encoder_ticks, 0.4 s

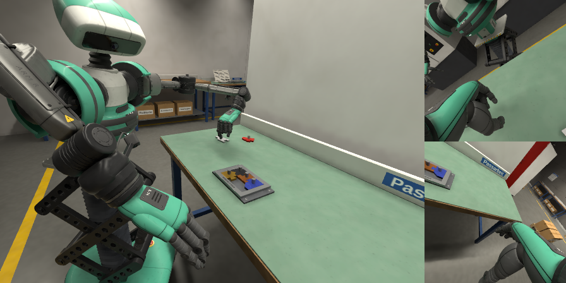R joints 13 147 -42 134 39 1 90, 369 -412 111, 0 0 -100, 100 0 0, 96, tips 15 -12 123, 21 106 124, 4 106 125, -13 107 122, -28 104 102. L joints 94 49 -90 77 122 -100 -110, 479 240 91, 1 0 -100, 76 65 1, 19, tips 15 -23 124, 15 -70 126, 6 -43 74, -10 -40 66, -22 -39 60. Torso joints 226. Base. Camera 448 -663 424, -3 93 -38, 100 4 3
2197,3720,1569,3577,2486,2062,3071,96,15,-12,123,21,106,124,4,106,125,-13,107,122,-28,104,102,3119,2609,1027,2926,3440,914,800,19,15,-23,124,15,-70,126,6,-43,74,-10,-40,66,-22,-39,60,226,0,0,2048

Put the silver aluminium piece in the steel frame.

2198,3724,1569,3577,2487,2064,3072,96,15,-12,123,21,106,124,4,106,125,-13,107,122,-28,104,102,3127,2701,1011,2842,3406,828,641,19,15,-23,124,15,-70,125,6,-44,74,-10,-40,66,-21,-39,60,226,0,0,2048
